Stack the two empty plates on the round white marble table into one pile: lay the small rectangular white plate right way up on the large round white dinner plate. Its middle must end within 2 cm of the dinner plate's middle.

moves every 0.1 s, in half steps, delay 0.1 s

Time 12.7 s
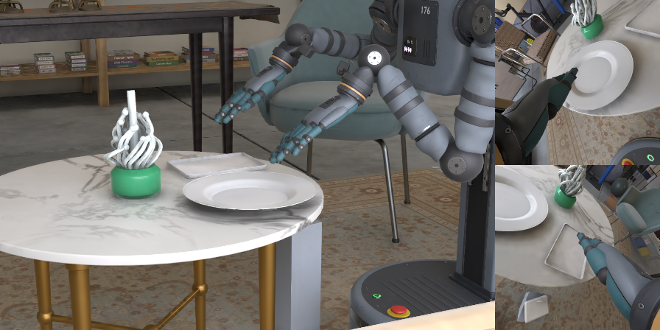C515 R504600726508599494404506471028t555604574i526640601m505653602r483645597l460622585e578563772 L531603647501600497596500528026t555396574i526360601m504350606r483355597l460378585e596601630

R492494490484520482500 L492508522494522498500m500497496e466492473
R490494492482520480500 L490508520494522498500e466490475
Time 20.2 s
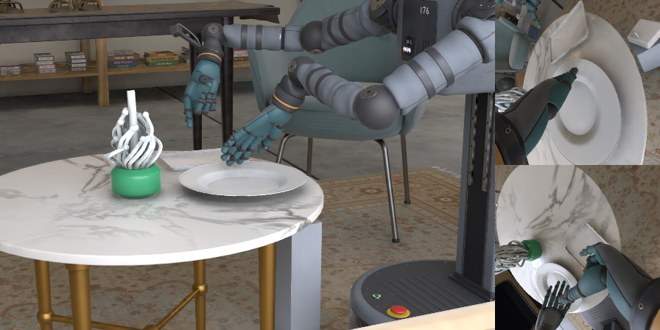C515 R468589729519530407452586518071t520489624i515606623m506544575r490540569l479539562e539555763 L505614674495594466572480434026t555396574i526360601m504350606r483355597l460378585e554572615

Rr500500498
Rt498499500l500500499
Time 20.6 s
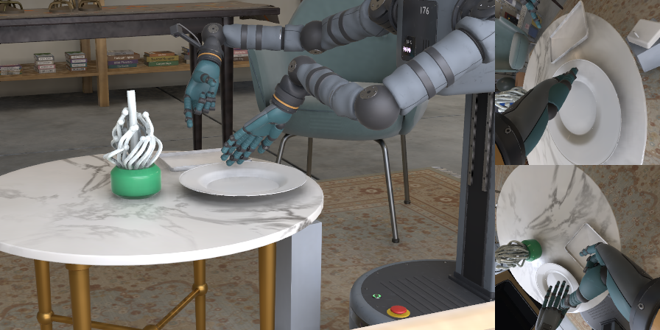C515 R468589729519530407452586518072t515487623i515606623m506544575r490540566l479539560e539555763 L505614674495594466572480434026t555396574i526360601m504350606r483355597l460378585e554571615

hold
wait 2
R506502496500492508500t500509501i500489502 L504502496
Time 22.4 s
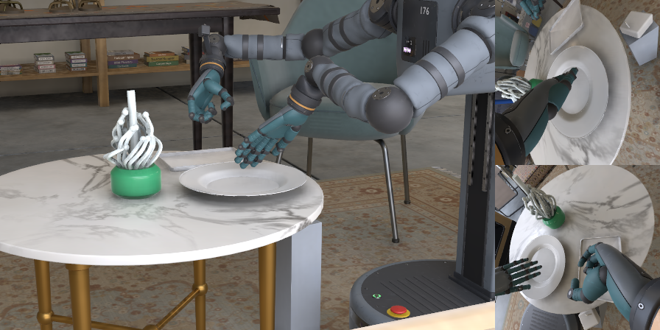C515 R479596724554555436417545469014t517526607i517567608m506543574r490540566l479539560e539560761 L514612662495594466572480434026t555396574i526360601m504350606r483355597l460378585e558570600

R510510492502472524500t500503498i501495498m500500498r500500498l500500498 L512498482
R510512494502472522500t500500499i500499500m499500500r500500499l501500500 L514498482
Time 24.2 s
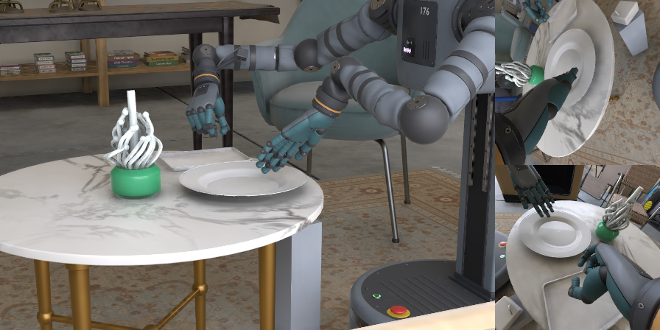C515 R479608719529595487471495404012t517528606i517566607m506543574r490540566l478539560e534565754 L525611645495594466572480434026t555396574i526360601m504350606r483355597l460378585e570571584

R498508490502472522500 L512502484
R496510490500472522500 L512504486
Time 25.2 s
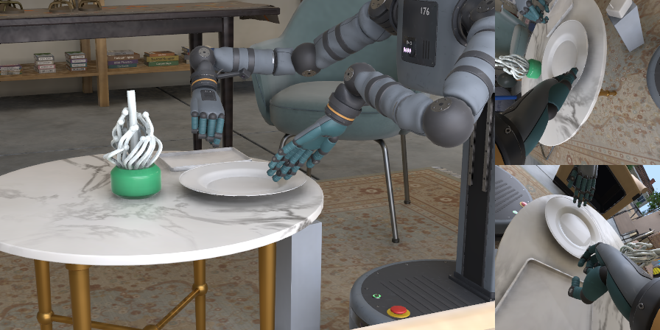C515 R474613714490599494528498404012t517528606i517566607m506543574r490540566l478539560e532567750 L530613637495594466572480434026t555396574i526360601m504350606r483355597l460378585e578571577

R498504492500484514500 L506508492
R498502496500492508500
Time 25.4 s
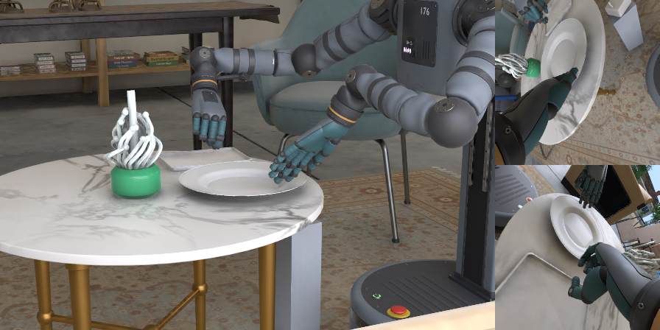C515 R474613713486599494533499406012t517528606i517566607m506543574r490540566l478539560e532568750 L531613636495594466572480434026t555396574i526360601m504350606r483355597l460378585e579571577

L502502498
R502500500500500500500
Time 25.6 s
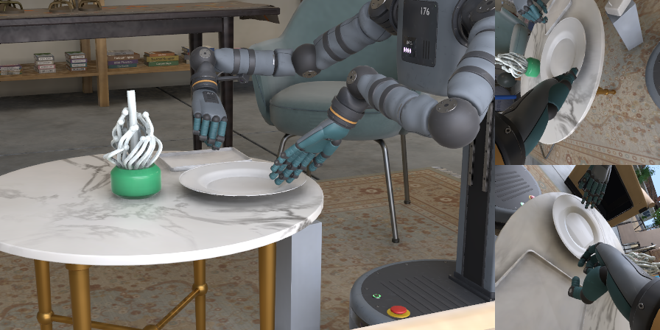C515 R474613713484598493536500407012t517528606i517566607m506543574r490540566l478539560e532568750 L531614636495594466572480434026t555396574i526360601m504350606r483355597l460378585e579571576

hold
R502504500
R502524500
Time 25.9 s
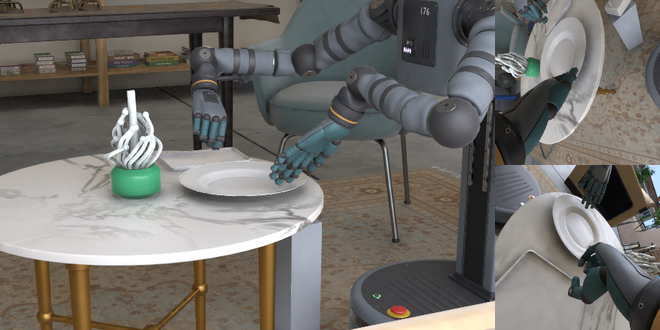C515 R474613713484598493536500407012t517528606i517566607m506543574r490540566l478539560e532568750 L531614636495594466572480434026t555396574i526360601m504350606r483355597l460378585e579571576

R504546500
R504548500
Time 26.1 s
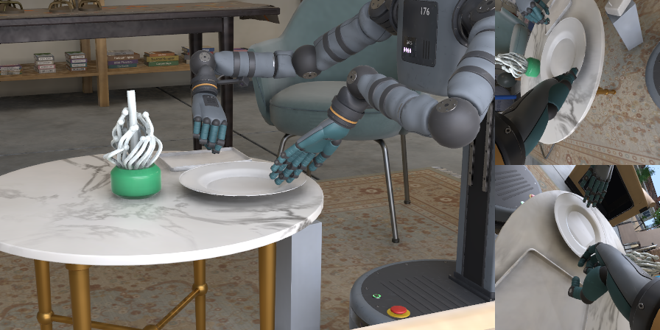C515 R474618713484598493536500407012t517528606i517566607m506543574r490540566l478539560e533569749 L531614636495594466572480434026t555396574i526360601m504350606r483355597l460378585e579571576

R502538500
R502526500
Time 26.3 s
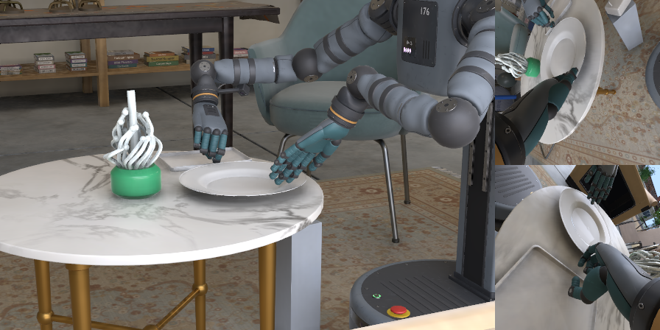C515 R474623713484598493536500407012t517528606i517566607m506543574r490540566l478539560e533571748 L531614636495594466572480434026t555396574i526360601m504350606r483355597l460378585e579571576

R502518500
R502510500
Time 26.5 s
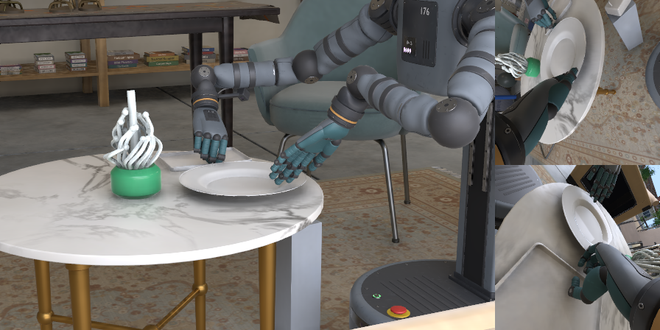C515 R474624713484598493535500407012t517528606i517566607m506543574r490540566l478539560e533571747 L531614636495594466572480434026t555396574i526360601m504350606r483355597l460378585e579571576

R502506498
hold
R502506498
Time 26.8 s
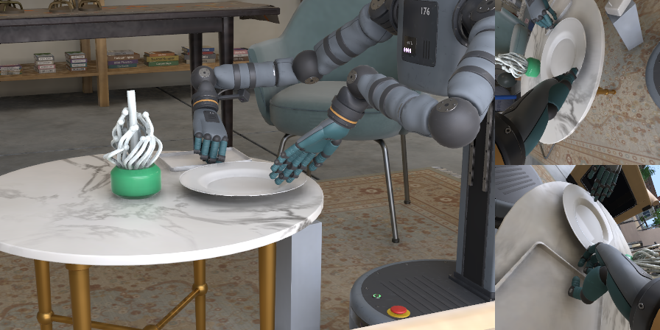C515 R474625713484598494535500406012t517528605i517566607m506543574r490540566l478539560e533571747 L531614636495594466572480434026t555396574i526360601m504350606r483355597l460378585e579571576

Rt500499501
hold
Rt500502501i500498500
Rt500504501i500495500
hold
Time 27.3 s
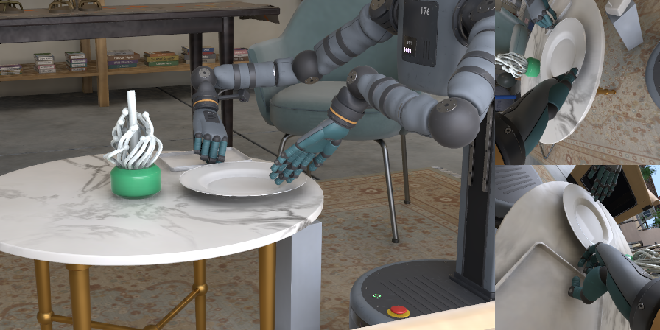C515 R474625713483598494535500406010t517529605i518565608m506543574r490540566l478539560e533571747 L531614636495594466572480434026t555396574i526360601m504350606r483355597l460378585e579571576

Ri501495500
Rt501502501i501495500
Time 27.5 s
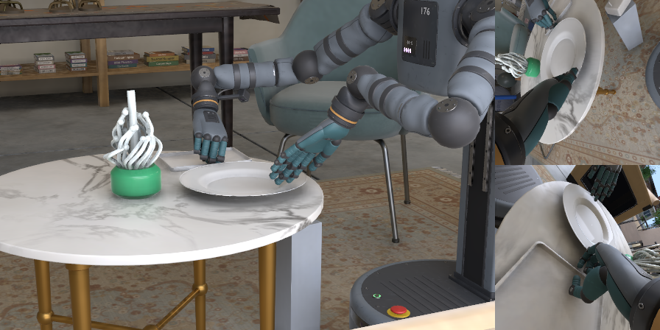C515 R474625713483598494535500406007t517531605i518562608m506543574r490540566l478539560e533571747 L531614636495594466572480434026t555396574i526360601m504350606r483355597l460378585e579571576

Rt501502501i501495500
Rt500503501i500495500
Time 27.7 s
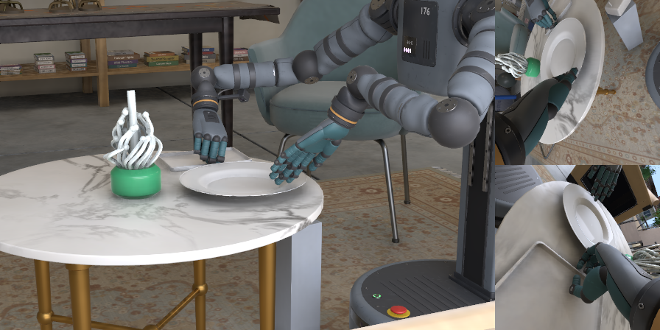C515 R474625713483598494535500406004t517532605i519558608m506543574r490540566l478539560e533571747 L531614636495594466572480434026t555396574i526360601m504350606r483355597l460378585e579571576

Rt500503501i500495500
Rt500503501i500495500
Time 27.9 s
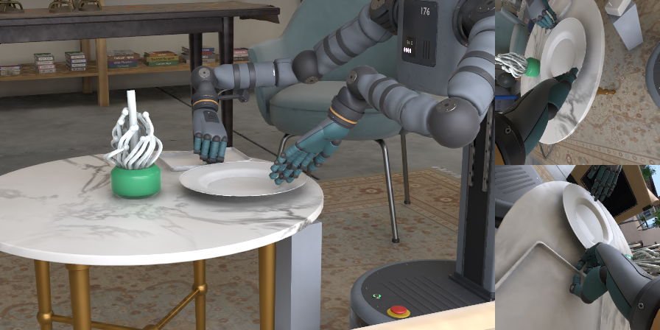C515 R474625713483598494535500406000t517534605i519555608m506543574r490540566l478539560e533571747 L531614636495594466572480434026t555396574i526360601m504350606r483355597l460378585e579571576

Rt501503501i501495500
Rt501503501i500500499
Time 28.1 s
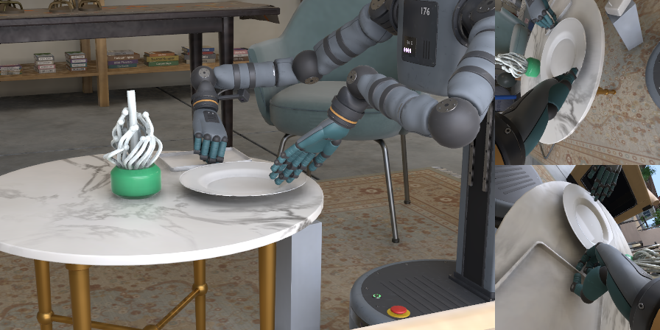C515 R474625713483598494535500407000t517536605i519553608m506543574r490540566l478539560e533571747 L531614636495594466572480434026t555396574i526360601m504350606r483355597l460378585e579571576

R502504500t501503501i500501499
Rt501501500i501495498
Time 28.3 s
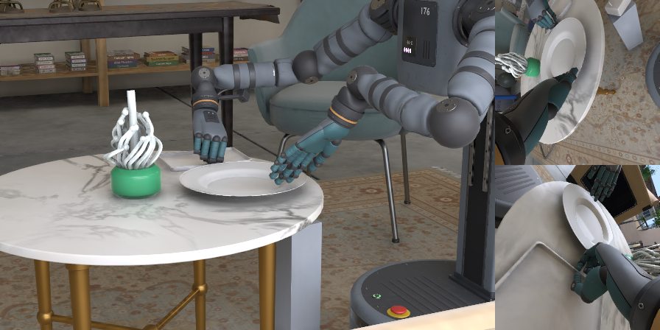C515 R474625713483598494535500406000t517537605i519554608m506543574r490540566l478539560e533571747 L531614636495594466572480434026t555396574i526360601m504350606r483355597l460378585e579571576

Rt501507496i502488494m500500497r500500497l501500498
Rt502513492i503482488
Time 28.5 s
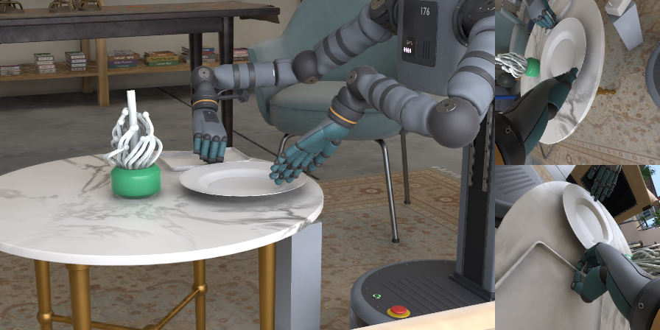C515 R474625713484598493535500407000t517538605i519553608m506543574r490540566l479539560e533571747 L531614636495594466572480434026t555396574i526360601m504350606r483355597l460378585e579571576

Rt502516491i503482487m500500497r500500497l501500497
Rt502517490i503482487m500500497r500500497
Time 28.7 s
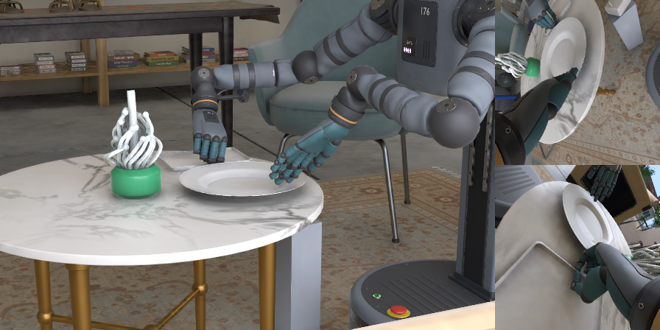C515 R474625713484598493535500407000t517538605i520552608m506543571r490540563l479539557e533571747 L531614636495594466572480434026t555396574i526360601m504350606r483355597l460378585e579571576

Rm500500497r500500497l501500498
Ri504482486m500500497r500500497l500500498
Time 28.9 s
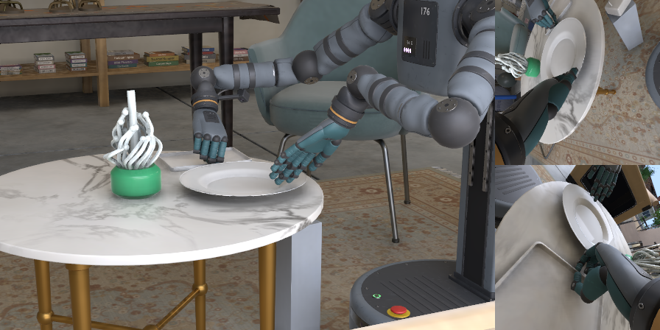C515 R474625713484598493535499407000t517538605i519552608m506544569r490540561l479539556e533571747 L531614636495594466572480434026t555396574i526360601m504350606r483355597l460378585e579571576

Rm500500497r500500497l500500498
hold
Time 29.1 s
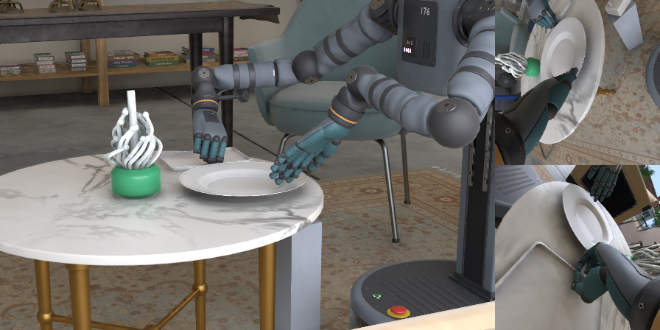C515 R474625713484598493535499407000t517538605i519552608m506544567r490540559l479539554e533571747 L531614636495594466572480434026t555396574i526360601m504350606r483355597l460378585e579571576

Rm500500497r500501497l500501498
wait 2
R502494500m500501498r499501499l500501498
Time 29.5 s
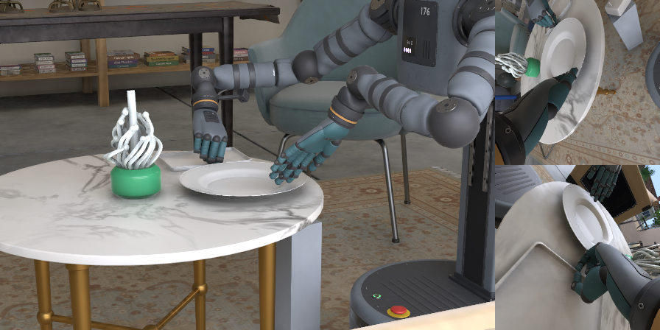C515 R474625713484598493535499407000t517538605i519552608m506544565r490541557l479540553e533571747 L531614636495594466572480434026t555396574i526360601m504350606r483355597l460378585e579571576

R502486500
R502478500t503515490i504483487r500501499l500501499
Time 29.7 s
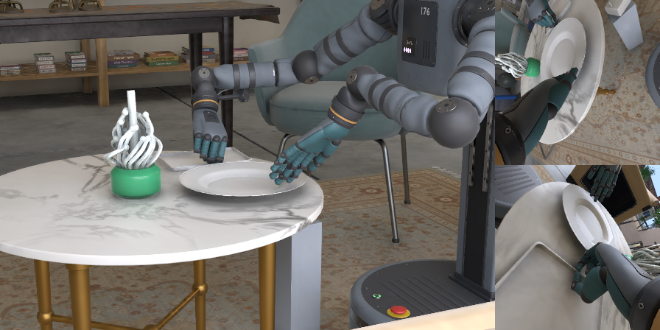C515 R474624713484599493536500407000t517538605i519552609m506544564r490541557l478541552e533571747 L531614636495594466572480434026t555396574i526360601m504350606r483355597l460378585e579571576

R502474500t502511494i503487491m500501499r500501499l500501499
R502474500t502507496i502491494m500501499r500501499
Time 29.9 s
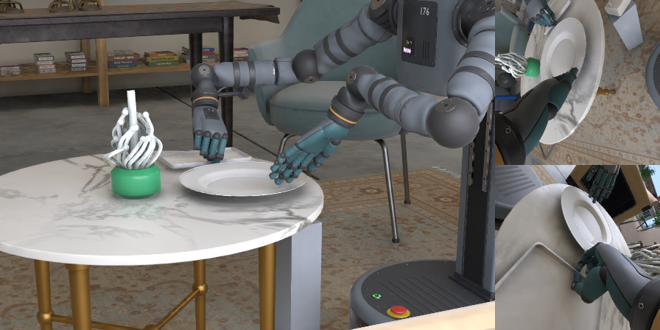C515 R474622713484598493536500407000t517537606i519552609m506545563r490542556l478541551e533571748 L531614636495594466572480434026t555396574i526360601m504350606r483355597l460378585e579571576

R500474500t501509495i502489493r500501499
R500476500t502511494i503487491
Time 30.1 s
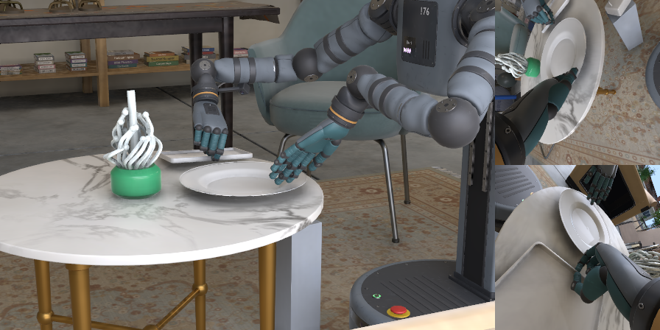C515 R474619713484598493536499407000t518537606i519552609m506546562r490542556l478542550e533570749 L531614636495594466572480434026t555396574i526360601m504350606r483355597l460378585e579571576

R502478500t502514492i503486489
Rt502515491i503484488
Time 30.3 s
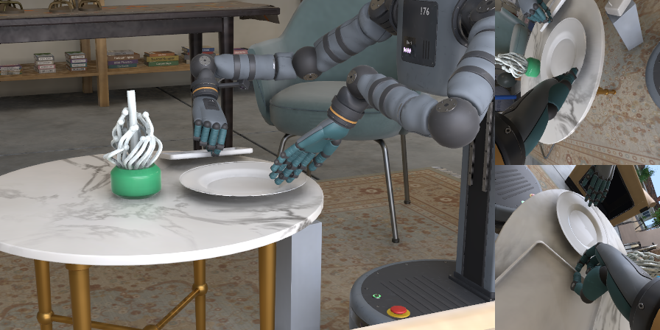C515 R474616713484598493535499407000t518537606i519552609m506546562r490543555l478542550e533569750 L531614636495594466572480434026t555396574i526360601m504350606r483355597l460378585e579571576

R502496498t502517489i504483486
Rt502518488
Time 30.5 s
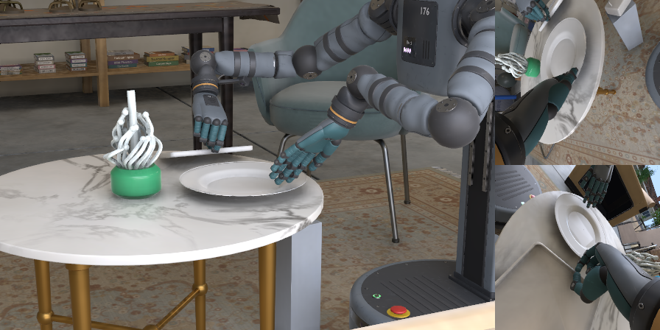C515 R474615713484598493535500406000t518537606i519551608m506546562r490543555l478542550e533569750 L531614636495594466572480434026t555396574i526360601m504350606r483355597l460378585e579571576

hold
Ri504483487
hold
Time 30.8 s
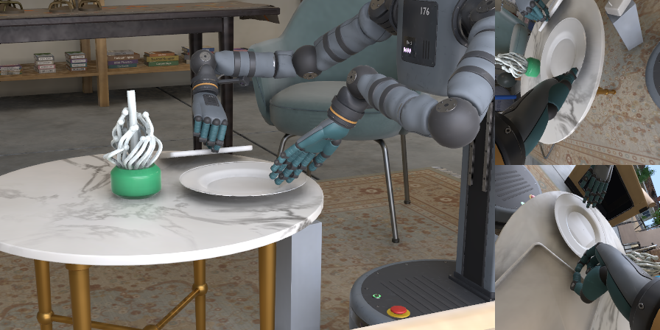C515 R474615713484598493536500407000t518537606i519552608m506546562r490543555l478542550e533569750 L531614636495594466572480434026t555396574i526360601m504350606r483355597l460378585e579571576

R504500492
R510500480502498498500
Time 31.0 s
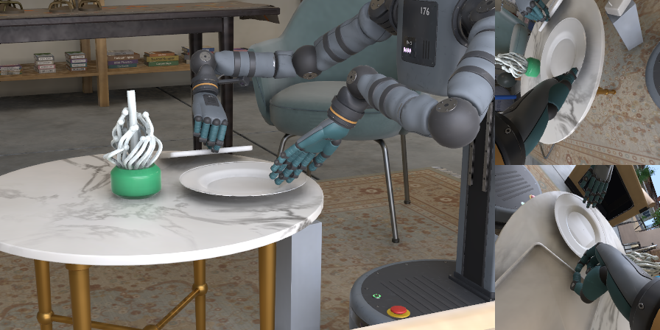C515 R474615712484598493536500407000t518537606i519551608m506546562r490543555l478542550e533569750 L531614636495594466572480434026t555396574i526360601m504350606r483355597l460378585e579571576

R517500462e498500496
R523500446502500496500e498504494
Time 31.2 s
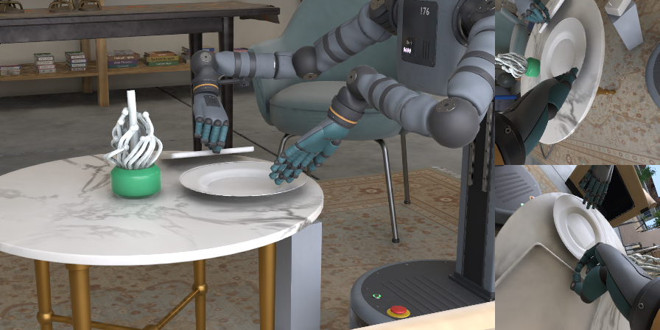C515 R476615708485599494536500407000t518537606i519551608m506546562r490543555l478542550e533569749 L531614636495594466572480434026t555396574i526360601m504350606r483355597l460378585e579571576

R527500438502500494500
R527500434502498494500
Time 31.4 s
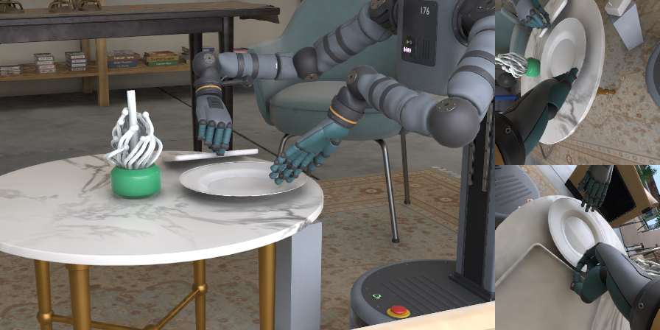C515 R478615703487599495536500407000t518537606i519551608m506546562r490543555l478542550e533570749 L531614636495594466572480434026t555396574i526360601m504350606r483355597l460378585e579571576

R527500434502498496500
R527500436502500496500
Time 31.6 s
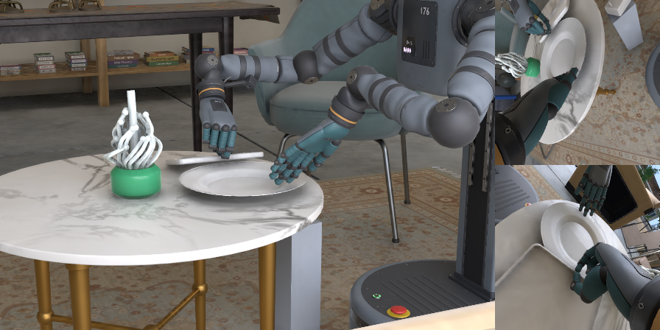C515 R482615694489599496537500407000t518537606i519551608m506546562r490543555l478542550e532572746 L531614636495594466572480434026t555396574i526360601m504350606r483355597l460378585e579571576

R529500436502500494500
R529500434
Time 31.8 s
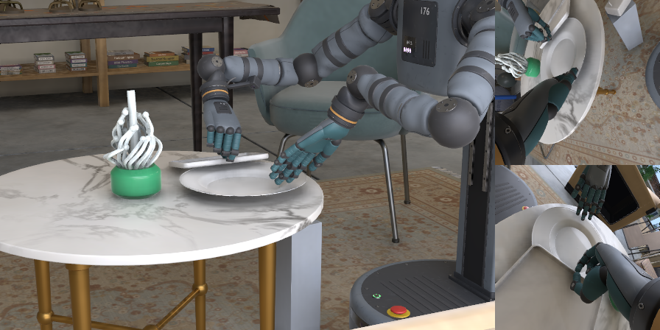C515 R484615689491600496537500407000t518537606i519551608m506546562r490543555l478542550e532573745 L531614636495594466572480434026t555396574i526360601m504350606r483355597l460378585e579571576

R527502434500500496500t502519487
R527502434502500494500
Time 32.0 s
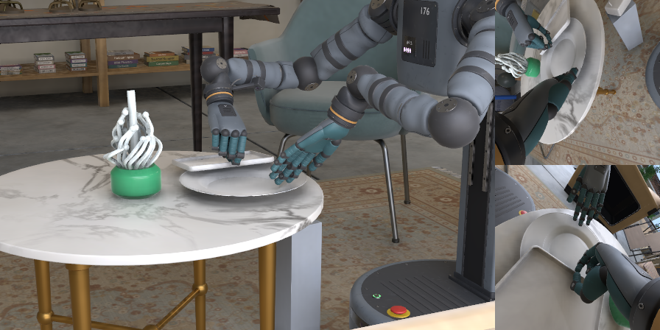C515 R488615680493600497537500407000t518537606i519551609m506546562r490543555l478542550e531575740 L531614636495594466572480434026t555396574i526360601m504350606r483355597l460378585e579571576

R529500434502500494500
R527500436502500496500
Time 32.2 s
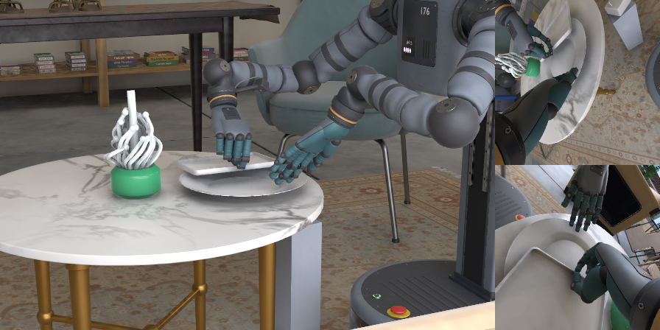C515 R491615672496600498537500407000t518537606i519551609m506546562r490543555l478542550e530577736 L531614636495594466572480434026t555396574i526360601m504350606r483355597l460378585e579571576

R527500436502500496500
R527500436500498496500
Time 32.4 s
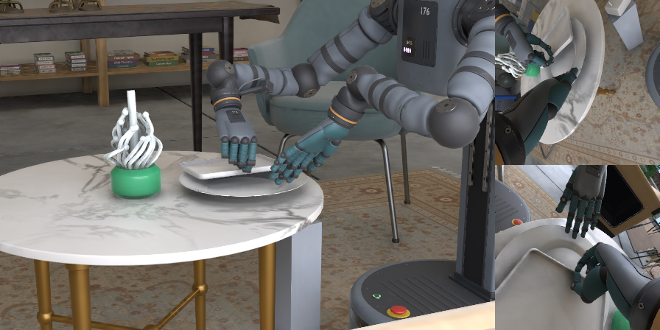C515 R493615667497600499537500407000t518537606i519551609m506546562r490543555l478542550e529577734 L531614636495594466572480434026t555396574i526360601m504350606r483355597l460378585e579571576

R525500444500500496500
R519500456
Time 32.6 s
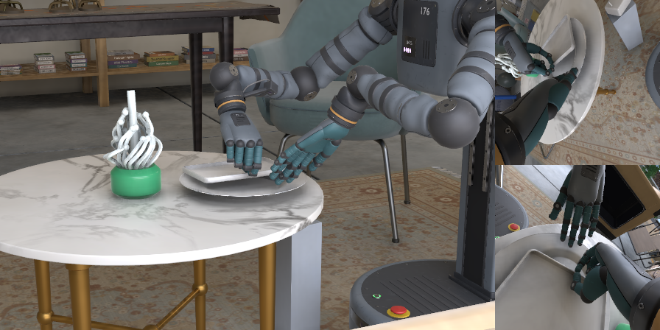C515 R497615659499600499538500407000t518537606i519551609m506546562r490543555l478542550e528579727 L531614636495594466572480434026t555396574i526360601m504350606r483355597l460378585e579571576

R512500472500500498500
hold
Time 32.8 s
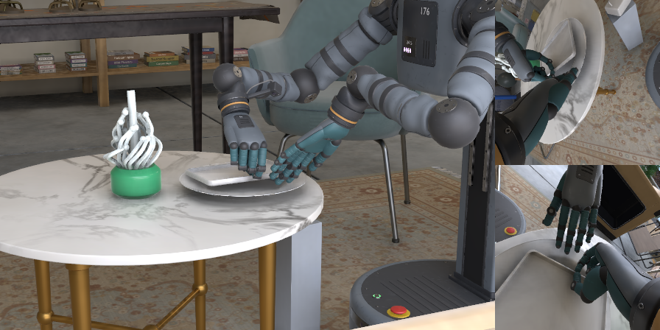C515 R498615655500600499537499407000t518537606i519551609m506546562r490543555l478542550e528579725 L531614636495594466572480434026t555396574i526360601m504350606r483355597l460378585e579571576

R502500500
hold
